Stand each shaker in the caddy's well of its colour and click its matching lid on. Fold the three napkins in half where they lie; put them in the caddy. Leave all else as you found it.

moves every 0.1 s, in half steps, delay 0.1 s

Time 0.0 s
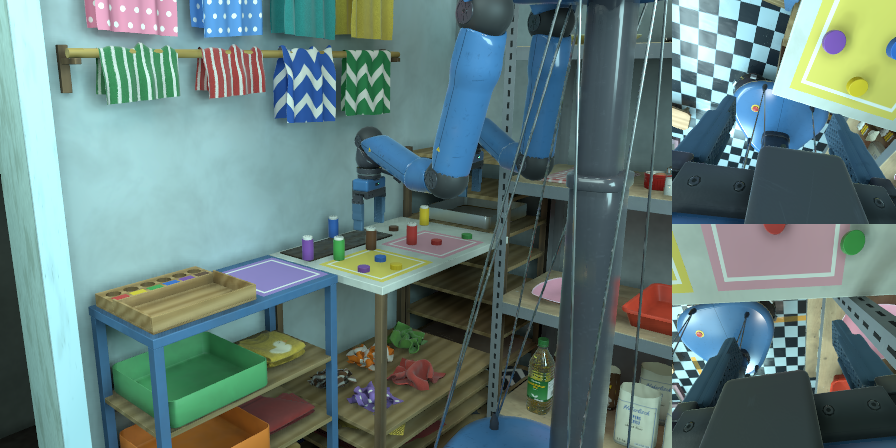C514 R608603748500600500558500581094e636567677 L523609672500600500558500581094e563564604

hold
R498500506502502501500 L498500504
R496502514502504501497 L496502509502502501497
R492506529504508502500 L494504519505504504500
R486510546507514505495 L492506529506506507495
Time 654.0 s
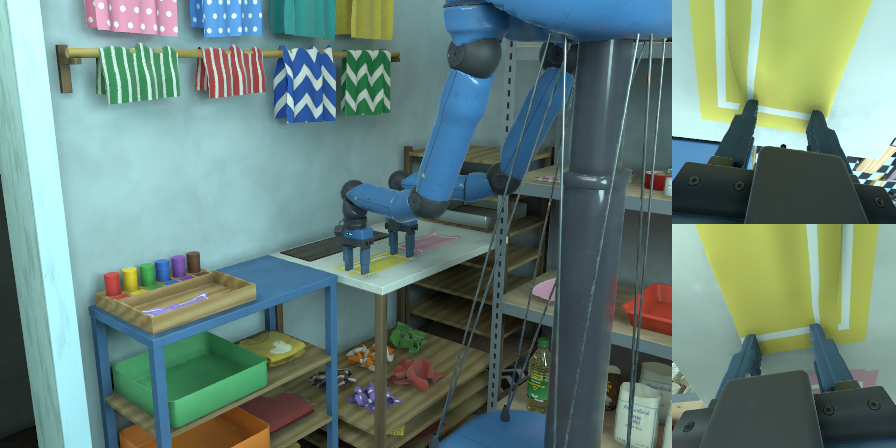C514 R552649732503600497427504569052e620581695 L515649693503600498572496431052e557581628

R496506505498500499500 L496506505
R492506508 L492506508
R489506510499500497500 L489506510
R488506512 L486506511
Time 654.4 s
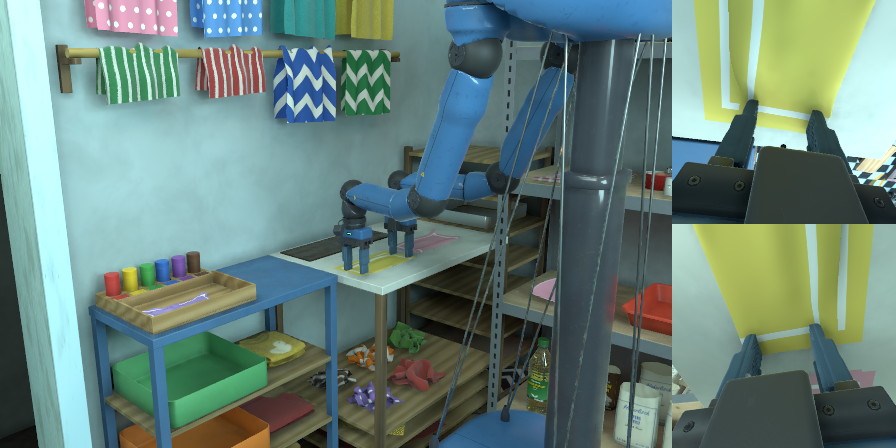C514 R552649733503600497427504569051e619580696 L514649694503600497572496431052e556581629

R485506513 L485506513
R485506513 L485506513
R487506516 L485506513
R487506516 L485506513
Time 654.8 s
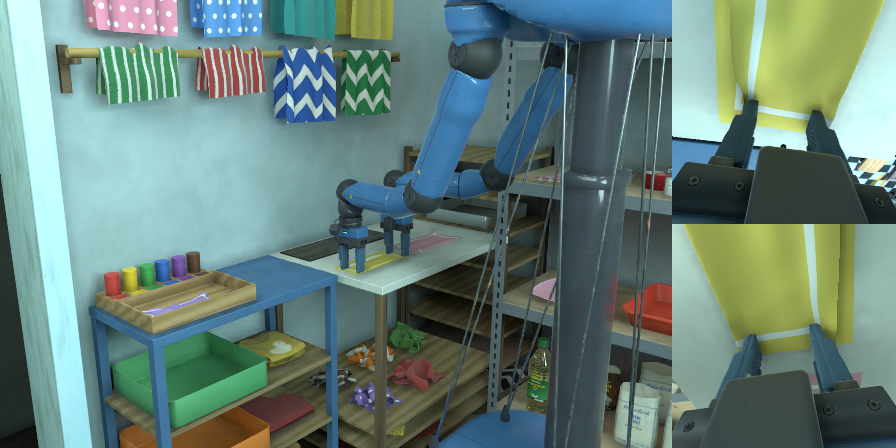C514 R549649735503600497427504569051e615579698 L512649696503600497572496431051e554579632

R485506513 L485506513
R485506515 L485506513
R487506516 L483506514
R487506516 L483506514
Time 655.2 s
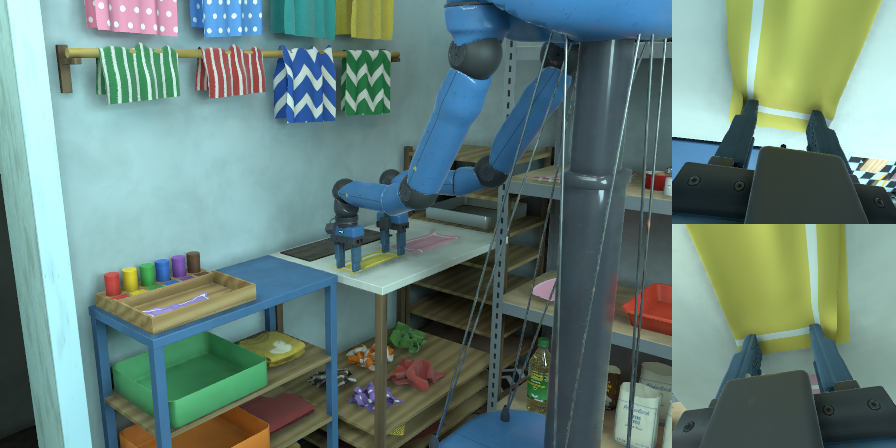C514 R546649738503600497427504569051e612577700 L509649699503600497572496431052e551577635

R487506514 L485506513
R485506513 L485506513
R485506515 L485506513
R487506516 L485506513
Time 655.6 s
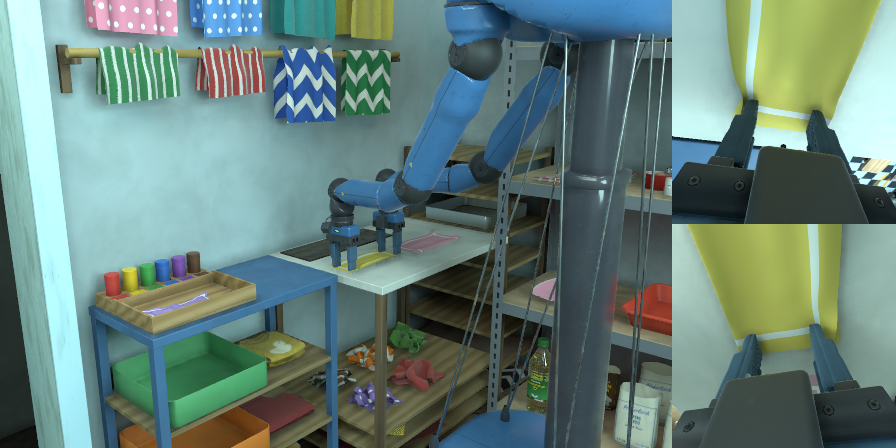C514 R543649741503600497427505569051e608574703 L506648702503600497572496431052e548575639

R487506516 L485506513
R487506514 L485506513
R488506512 L486506511
R489506510 L489506510
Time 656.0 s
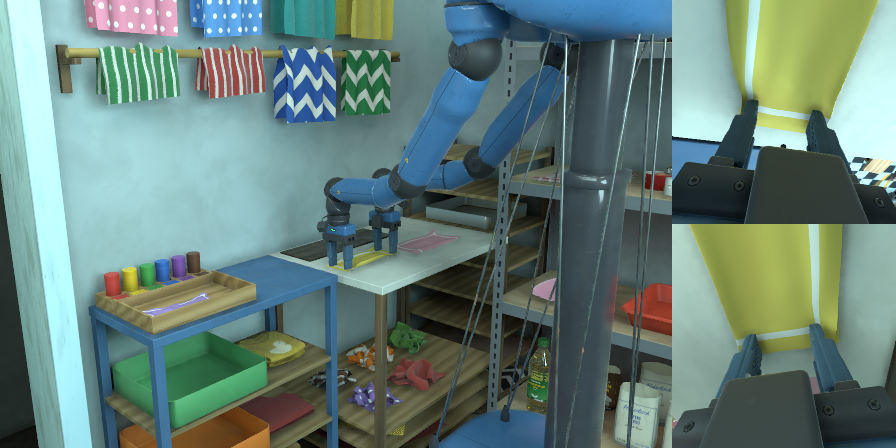C514 R540648744503600497427505569051e605571705 L503648705503600497572496431052e546572642

R492506509 L492506508
R495506507 L493506506
R497506503
hold
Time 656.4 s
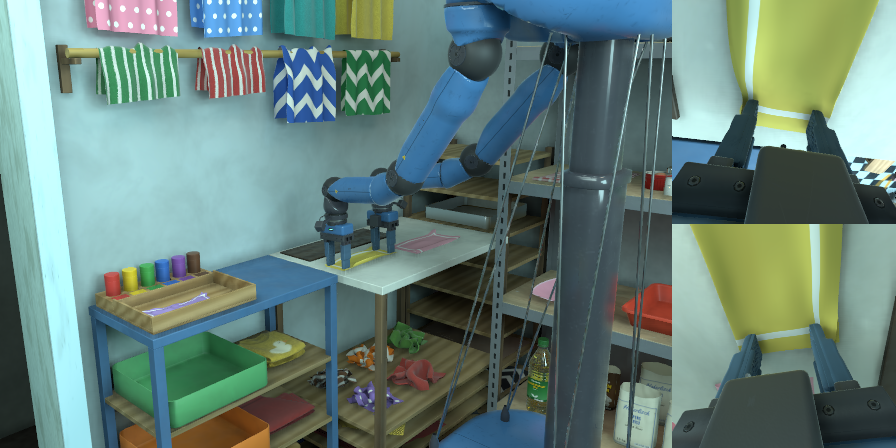C514 R539648745503600497427505569051e602569707 L502648706503600497572496431052e544570644

hold
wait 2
R500502500 L500500500
R500496500 L500496500
R500488500 L500488500
